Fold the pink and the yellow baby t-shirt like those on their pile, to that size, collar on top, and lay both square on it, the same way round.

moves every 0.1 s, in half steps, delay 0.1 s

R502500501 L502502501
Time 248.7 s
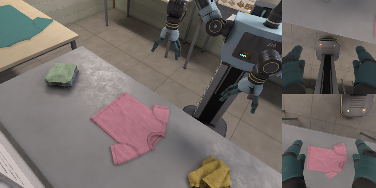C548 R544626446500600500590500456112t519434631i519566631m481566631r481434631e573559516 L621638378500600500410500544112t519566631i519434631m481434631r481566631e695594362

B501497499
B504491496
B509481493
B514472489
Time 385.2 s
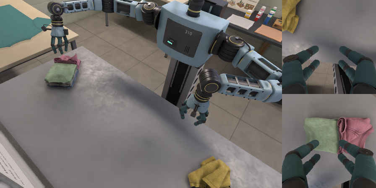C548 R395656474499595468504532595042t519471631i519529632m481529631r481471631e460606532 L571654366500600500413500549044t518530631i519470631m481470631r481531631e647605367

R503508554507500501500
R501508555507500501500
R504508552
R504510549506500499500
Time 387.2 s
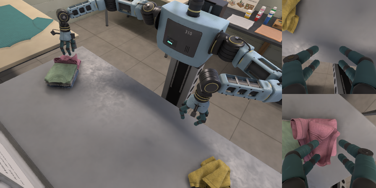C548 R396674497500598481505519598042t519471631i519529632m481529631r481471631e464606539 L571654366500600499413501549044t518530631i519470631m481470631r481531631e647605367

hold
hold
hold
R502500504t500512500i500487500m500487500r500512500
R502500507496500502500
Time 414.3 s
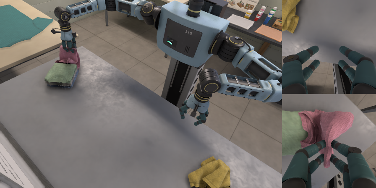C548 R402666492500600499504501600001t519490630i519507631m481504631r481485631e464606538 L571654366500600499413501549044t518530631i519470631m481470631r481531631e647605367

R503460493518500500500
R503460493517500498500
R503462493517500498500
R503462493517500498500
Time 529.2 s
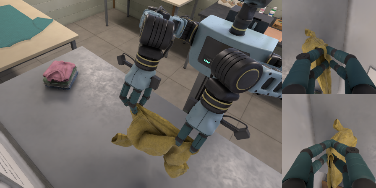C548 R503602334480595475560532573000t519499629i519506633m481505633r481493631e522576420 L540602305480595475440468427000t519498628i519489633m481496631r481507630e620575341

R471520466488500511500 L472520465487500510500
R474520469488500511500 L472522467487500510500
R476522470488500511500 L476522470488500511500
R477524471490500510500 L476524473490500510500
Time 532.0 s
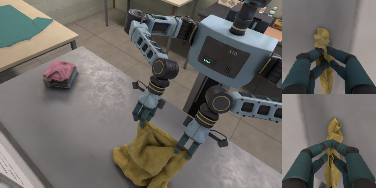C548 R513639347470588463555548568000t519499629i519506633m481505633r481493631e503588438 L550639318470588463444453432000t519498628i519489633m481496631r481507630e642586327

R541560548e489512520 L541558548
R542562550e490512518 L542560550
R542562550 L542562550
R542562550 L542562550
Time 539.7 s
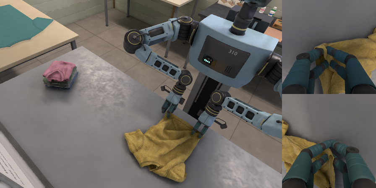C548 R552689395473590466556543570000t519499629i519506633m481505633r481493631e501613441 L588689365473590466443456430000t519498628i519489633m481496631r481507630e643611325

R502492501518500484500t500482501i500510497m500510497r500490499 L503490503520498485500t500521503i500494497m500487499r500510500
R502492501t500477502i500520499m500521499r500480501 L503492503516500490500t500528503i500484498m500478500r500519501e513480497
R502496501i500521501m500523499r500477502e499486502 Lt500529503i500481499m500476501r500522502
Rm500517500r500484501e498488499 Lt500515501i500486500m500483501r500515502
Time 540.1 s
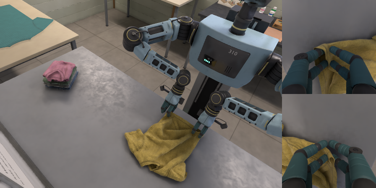C548 R552687395480595474559533574010t519485630i519511630m481512630r481487629e500611443 L589687365479594474441467426011t519514630i519487630m481488630r481513629e645608324

R502500501501500498500m500506500r500494500 Lt500503500i500494500m500494500r500506501
Rr500500501 Li500499500
Rm500498500r500501500 Lt500497500m500502500r500499500
Rr500501500
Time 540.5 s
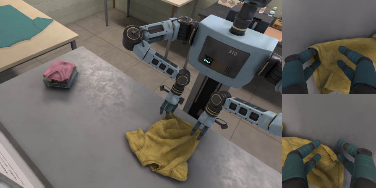C548 R552687395481595476560531574035t519474631i519526631m481527631r481473631e500609443 L589687366480595476441469426038t519528631i519473631m481473631r481527631e646607324

Rm500499500
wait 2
R503494503501500498500 L502494501501500498500
R503486505504500498500 L503486505503500497500
R507472508505500497500 L505472507505500494500
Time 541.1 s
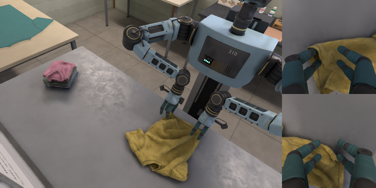C548 R552687395481595476560530574036t519474631i519526631m481526631r481474631e500609443 L589687366480595477440470426036t519526631i519474631m481474631r481526631e646607324

R508462509507500495500 L508462509508500493500
R511454512509500492500 L510454510509500492500
R510452513511500493500 L510452510510500490500
R510458510511500493500 L508458509508500491500
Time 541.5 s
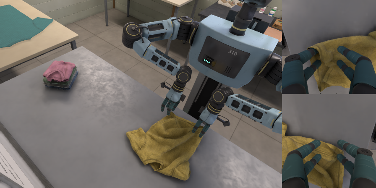C548 R554681396484597480561526575036t519474631i519526631m481526631r481474631e499607444 L590681367484597480440474425036t519526631i519474631m481474631r481526631e647604324

R507466508 L507468508506502492500
L505480507
hold
hold
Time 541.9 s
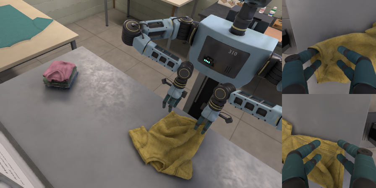C548 R554676398486598483561521576036t519474631i519526631m481526631r481474631e499604445 L591676368487598484438479424036t519526631i519474631m481474631r481526631e648601324

hold
hold
R498498499501500498500 L500500500504498498500t500507500i500494500m500493500r500506500
R493496492 L498500499508498493500i500493500r500507500
R484490482503500497500 L498500496514498489500r500506500
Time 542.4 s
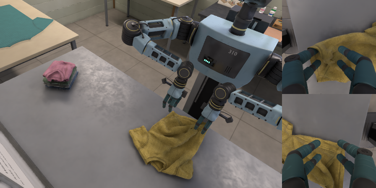C548 R554675397487598484561521576036t519474631i519526631m481526631r481474631e499603445 L591675368488598485438480424041t519529631i519472631m481472631r481529631e649601324

R476486473504500495500 L495502493521500484500
R469484465505500494500 L493500492528500479500
R464482458505500494500 L492500491530500476500
R464482455507500495500 L492498491530500476500
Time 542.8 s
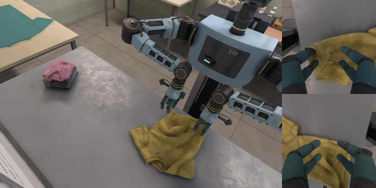C548 R551673393489598486562518576036t519474631i519526631m481526631r481474631e498602447 L590675367497600495437494422049t519533631i519467631m481468631r481533631e650601324

R463482454507500495500 L492498491529500477500
R463484454507500495500 L493496492528500479500
R461486453 L493494492525500482500
R456486449504500495500e504488488 L493490492522500482500
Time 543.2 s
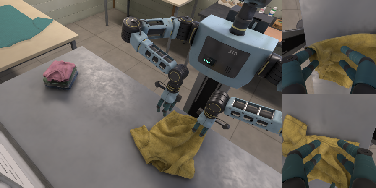C548 R545670386492599490562513577036t519474631i519526631m481526631r481474631e498601446 L589675366509599511438514423049t519533631i519467631m481468631r481533631e649603324

R453486447504500495500 L493486492522500482500
R453488444504500495500 L493484489519500482500
R453490444 L495482491519500482500
R456492446503500497500 L495482491517500485500
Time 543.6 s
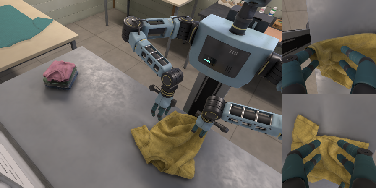C548 R538668378495600493563509577036t519474631i519526631m481526631r481474631e499600445 L589673365518596522440529425049t519533631i519467631m481468631r481533631e648603324

R459492452503500497500 L495482493517500488500
R468494464 L497486495513500490500
R477494474 L498490496
R486498486 L500496497504500495500
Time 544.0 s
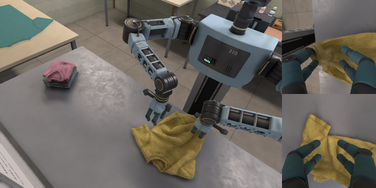C548 R532667371496600494563507578036t519474631i519526631m481526631r481474631e500600441 L588670363524592530442539428049t519533631i519467631m481468631r481533631e646604324

hold
L502500501501500498500
hold
R502500501502500501500
hold
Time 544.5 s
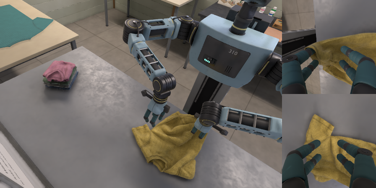C548 R531667369496600494563507577036t519474631i519526631m481526631r481474631e501600440 L588669363526591532443541429049t519533631i519467631m481468631r481533631e645604324

hold
R502502501
hold
R502502501
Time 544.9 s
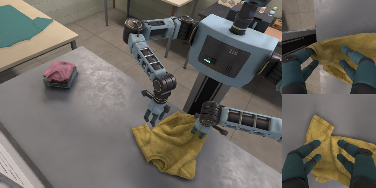C548 R531667369496600495563506578036t519474631i519526631m481526631r481474631e501600440 L588669363526591532443541429049t519533631i519467631m481468631r481533631e645604324

L500502500499500502500
L500506500498500506500
L497510500496498512500
L493516499492498522500
L490520500489496532500
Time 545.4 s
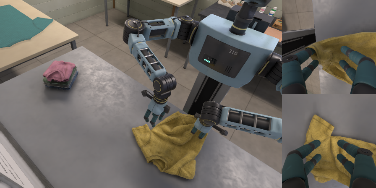C548 R531667369496600495563506578036t519474631i519526631m481526631r481474631e501600440 L588670363524592531442539428049t519533631i519467631m481468631r481533631e646604324

L486524499486496540500
L483526499486494546500
L483524499488496544500
L482520500490496544500
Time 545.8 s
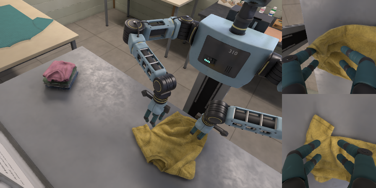C548 R531667369496600495563506578036t519474631i519526631m481526631r481474631e501600440 L585673362506597525438523425049t519533631i519467631m481468631r481533631e652605324

L480516502496496540500e543506501
L476514504498496540500
L472512506501496537500
L469510506504496537500
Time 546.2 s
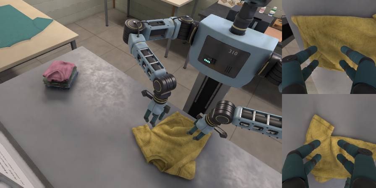C548 R531667369496600495563506578036t519474631i519526631m481526631r481474631e501600440 L581676362484597521436507423049t519533631i519467631m481468631r481533631e659606324

L469510506504496534500
L472508506505496532500
L477506507504498527500
L483504505502498520500
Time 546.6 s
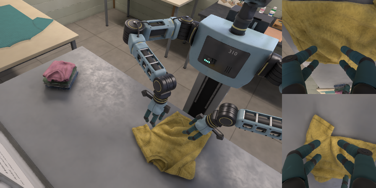C548 R531667369496600495563506578036t519474631i519526631m481526631r481474631e501600440 L576677363467592522438496422049t519533631i519467631m481468631r481533631e663608324

L489504504
L495502503501500506500
hold
hold
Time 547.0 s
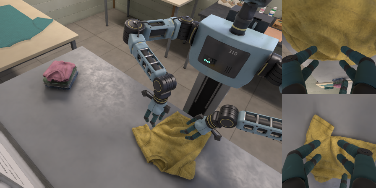C548 R531667369496600495563506578036t519474631i519526631m481526631r481474631e501600440 L574677363459589522439492421049t519533631i519467631m481468631r481533631e665610324

L502502501
hold
B500502500
B500510500
B500525500
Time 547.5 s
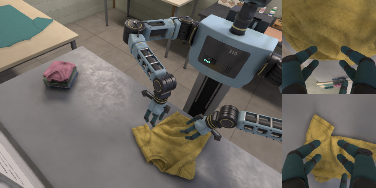C548 R531667369496600495563506578036t519474631i519526631m481526631r481474631e501600440 L574677363459588523439492421049t519533631i519467631m481468631r481533631e665610324

B500540501
B500547501
B500545501
B500534501
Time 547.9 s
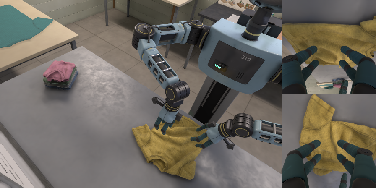C548 R544667358496600495563506578036t519474631i519526631m481526631r481474631e512600431 L587678353459588523439492421049t519533631i519467631m481468631r481533631e676610316

B499518500
hold
hold
hold
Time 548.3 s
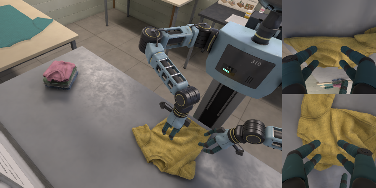C548 R550667354496600495563506578036t519474631i519526631m481526631r481474631e519600425 L592677349459588523439492421049t519533631i519467631m481468631r481533631e684610310

hold
hold
hold
hold
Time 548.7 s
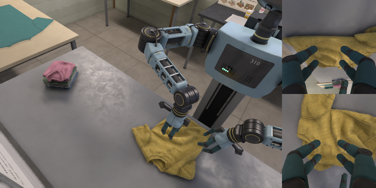C548 R549667354496600495563506578036t519474631i519526631m481526631r481474631e519600425 L592677349459588523439492421049t519533631i519467631m481468631r481533631e683610310

R500502500500498500500t500498500i500502500m500502500r500498500 L500500503498502499500t500497500i500503500m500503500r500497500
R503502497500494500500 L502500504497504500500t500495499i500508499m500508499r500492499
R502502494500490500500 L501500506493510499500t500480495i500530492m500530491r500470491
R505502491502484501500 L500498510491514498500t500493499i500510499m500510499r500490498
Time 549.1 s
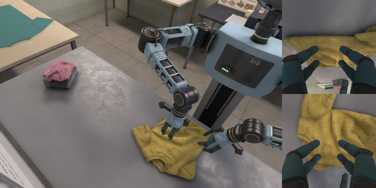C548 R549667354496600495561506579039t519473631i519527631m481527631r481472631e519600425 L592677349460589523438492422041t519529630i519472630m481472630r481528631e683610310

R503502487502478501500 L500498513488520498500t500504502i500495502m500494502r500506502
R504504483502472501500 L500496516487524497500t500510503m500485504r500515504
R506504479502466501500 L500496516484528497500i500489502
R506506477502464501500 L500494518481532495500
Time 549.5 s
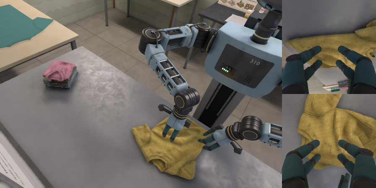C548 R550667352496600496552506585039t519472631i519528631m481528631r481472631e520600423 L592677351463590521430488429037t519528631i519474631m481474631r481526631e681609310

R507506475502460501500 L499494520480536496500
R507506472500458503500 L501494521478538495500
R507506472500456503500 L500496523478540495500
R508504471500454503500 L501496524478540495500
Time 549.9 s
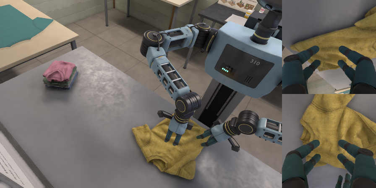C548 R551668348496600496533505594040t519472631i519528631m481528631r481472631e522601420 L592676353469593518418483445042t519529631i519471631m481471631r481529631e676608309

R507506472502454501500 L500496523479540494500
R507506472502456501500 L501496521481540495500
R507506472502458501500 L501498521484540495500e459478503
R507506475502460501500 L501498521484538495500e459480503
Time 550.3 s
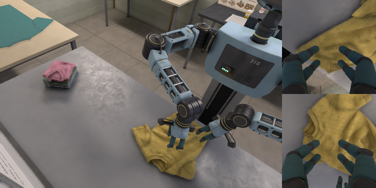C548 R552669343497600496510504599040t519472631i519528631m481528631r481472631e524602416 L592675356475596514408481465042t519529631i519471631m481471631r481529631e669606309

R507508475502460501500 L501500521487538494500
R506508477502460501500 L502502520488538493500
R506510474500460500500 L502502520488540493500
R507512475500458500500 L501502521488542493500
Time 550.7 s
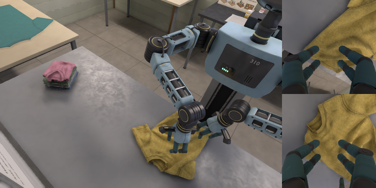C548 R553669339497600497489503599040t519472631i519528631m481528631r481472631e526603412 L592675359481597511403482486042t519529631i519471631m481471631r481529631e663603310

R507514472500456500500 L502504523488544493500
R507514472502456501500 L503504525488546493500
R507516472503454500500 L504506524488546493500
R507518472503454500500 L504506524489548491500
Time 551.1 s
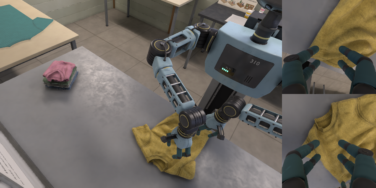C548 R554671335498600497467502594040t519472631i519528631m481528631r481472631e529604408 L592675362487599509401486510042t519529631i519471631m481471631r481529631e658602311

R507518472503454500500 L502506523489548491500
R507518472501456498500 L502506523489546491500
R509516474501458498500 L502506523491544492500
R507516475501460498500 L502506523491542492500
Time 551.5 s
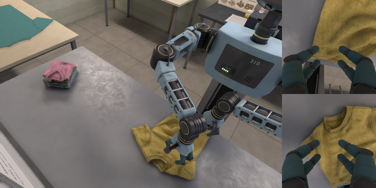C548 R555674331499600498445501584040t519472631i519528631m481528631r481472631e533606404 L593676366493600506406492534042t519529631i519471631m481471631r481529631e651601313

R506516477502462501500 L504506521492540494500
R506514479502466501500 L502506520492536494500
R504512483502470501500 L502506517494532495500
R504510485500476500500 L501506514494526495500
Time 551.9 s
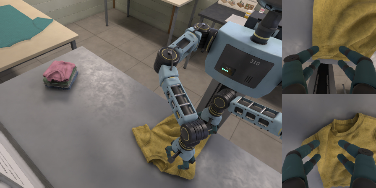C548 R556676327500600500430500571040t519472631i519528631m481528631r481472631e537608401 L593677368498600502415497553042t519529631i519471631m481471631r481529631e646601315

R503510490500482500500 L501504511495520496500
R502508494500486500500 L502504507497514497500
hold
R503502500 L502502504
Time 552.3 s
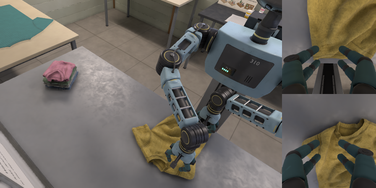C548 R556677325500600500423500564040t519472631i519528631m481528631r481472631e539609399 L593677370500600500421500562042t519529631i519471631m481471631r481529631e643601316

Le500494500
Re501496498
hold
hold
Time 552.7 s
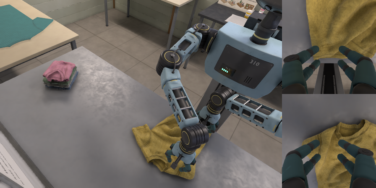C548 R556677325500600500422500563040t519472631i519528631m481528631r481472631e539609399 L593677370500600500422500563042t519529631i519471631m481471631r481529631e643600317

hold
R502506501t500505500i500495500m500495500r500505500 L502506501t500495500i500505500m500505500r500495500
R502510501 L504510501500502500500
R503518503500502500500t500505500i500495500m500495500 L506518502t500495500i500505500m500505500r500495500
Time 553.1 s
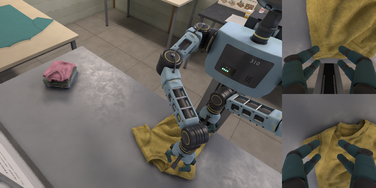C548 R556678325500600500422500563035t519475631i519526631m481526631r481474631e540609398 L593678370500600500422500563038t519527631i519473631m481473631r481527631e642600317

R503524503t500505498i500493498m500493498r500507498 L509524502t500496500i500505500m500504500r500495500
R505530504t500515495i500478492m500478492r500522492 L509532502499502502500t500489497i500516495m500516495r500483495
R505534504500502500500t500499500i500500501m500500501r500501500 L512536502499504502500t500498500i500502500m500502500r500498500
R505538504500504500500t500496502i500505502m500505502 L512540502
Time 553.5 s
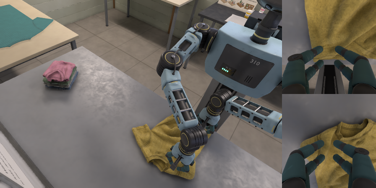C548 R557681325500600500423500564011t519485628i519513628m481513628r481487628e540610398 L594681370500600500423500563019t519518630i519483629m481483629r481517630e642601317

R505540504r500490504 L512540502500504500500
R505538504498504499500 L512538502
R505534504 L512534502500504500500t500501500
R505528504 L512528502
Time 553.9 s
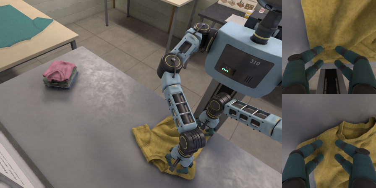C548 R557687326500600500424500565027t519478631i519521631m481521631r481479631e541613398 L596687370500600500424500565026t519521631i519479631m481479631r481521631e642604317

R503522503500502500500 L507522501
hold
hold
hold
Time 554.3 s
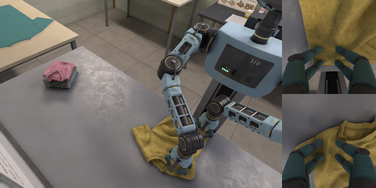C548 R557690326500600500425500566027t519478631i519522631m481522631r481479631e542615398 L597690370500600500425500566027t519521631i519478631m481479631r481521631e642606317

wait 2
R502504501 L502504501
R502506501 L502506501
R502508501
R502508501 L502508501
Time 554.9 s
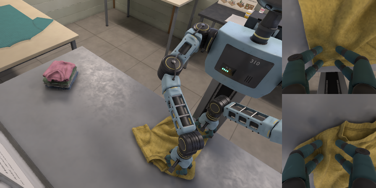C548 R557690326500600500425500566027t519478631i519522631m481522631r481479631e542615398 L597690370500600500425500566027t519521631i519478631m481479631r481521631e642606317

R502508501
R502508501 L502508501
R500508503 L500508503
R500508503 L500508503
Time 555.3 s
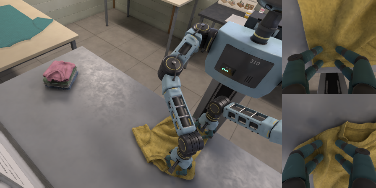C548 R558691326500600500425500566027t519478631i519522631m481522631r481479631e542616398 L597691370500600500425500566027t519521631i519478631m481479631r481521631e642606317

R500508503 L500508503
R500510503r500499500 L502508501
hold
Ri500501500
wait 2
R502508501t500505500i500496500m500496500r500505500 Lt500496500i500504500m500504500r500496500
hold
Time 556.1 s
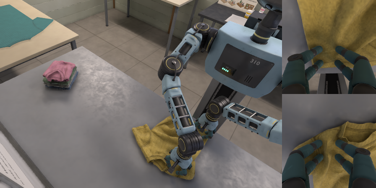C548 R558692326500600500425500566027t519478631i519522631m481521631r481478631e542616398 L597692370500600500425500566027t519521631i519478631m481479631r481521631e642607317

R502506501t500505500i500496500m500496500 Lt500496500i500504500m500504500r500496500
R499506502t500505500i500496500m500496500r500505500 L500506500t500496500i500504500m500504500r500496500
Rt500505500i500496500m500496500r500504500 Lt500496500i500504500m500504500r500496500
Rt500505500i500496500m500496500r500504500 Lt500496500i500504500
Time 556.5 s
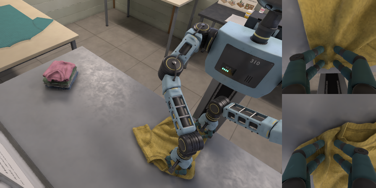C548 R558692326500600500425500566018t519484631i519518631m481518631r481483631e542616398 L597692370500600500425500566018t519517631i519482631m481483631r481517631e642607317

Rt500505500i500496500m500496500r500504500 Lt500496500i500504500m500504500r500497500
Rt500505500i500496500m500496500r500504500 Lt500496501i500504501r500497501
Rt500505500i500496500m500496500r500504500 Lt500496501i500504501m500503501r500497501
Rt500505500i500496500m500496500r500504500 Lt500495500i500504500m500503500r500502500
